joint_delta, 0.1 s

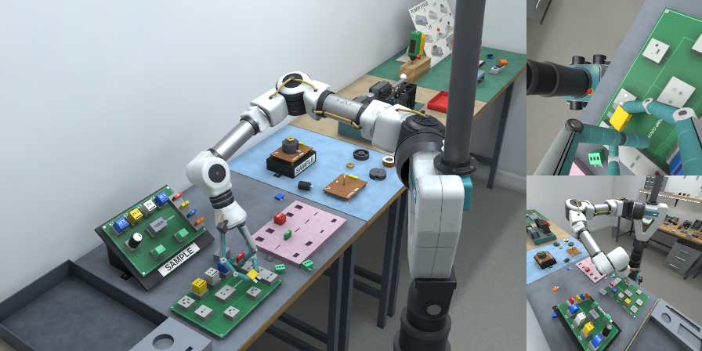R joints 99 38 -115 92 -59 75 -107, 441 -69 75, -38 22 -90, 78 -45 -44, 42, tips 0 41 169, 18 9 199, -19 10 199. Torso joints 325. Base. Camera 253 1154 1118, 11 -85 -52, -99 -12 -2

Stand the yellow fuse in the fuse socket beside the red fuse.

R588504462626351440649485t500501500i487499496m513499496 T499 B500500500
